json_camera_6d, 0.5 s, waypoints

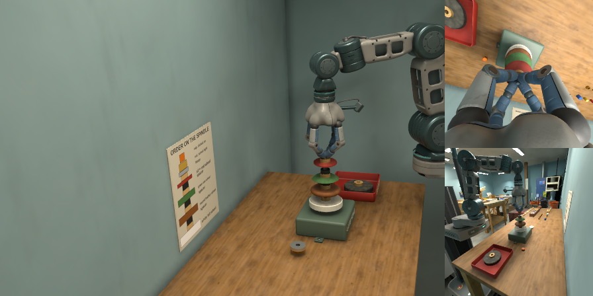R 303 15 1397, 8 94 32, -75 27 -60, 7, tips 0 -16 155, 10 0 151, 0 10 152, -16 0 155. Base. Camera 724, -8 -94 -32
{"arm": {"position": [0.303, 0.015, 1.397], "rotation": [0.657, 0.190, -0.730, -0.750, 0.268, -0.605], "gripper": 0.007, "thumb": [0.000, -0.016, 0.155], "index": [0.010, 0.000, 0.151], "middle": [0.000, 0.010, 0.152], "ring": [-0.016, 0.000, 0.155]}, "base": [0.000, 0.000, 0.000]}

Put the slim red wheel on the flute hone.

{"arm": {"position": [0.305, 0.019, 1.396], "rotation": [0.657, 0.187, -0.730, -0.750, 0.267, -0.606], "gripper": 0.000, "thumb": [0.000, -0.010, 0.151], "index": [0.007, 0.000, 0.149], "middle": [0.000, 0.005, 0.149], "ring": [-0.004, 0.000, 0.148]}, "base": [0.000, 0.000, 0.000]}
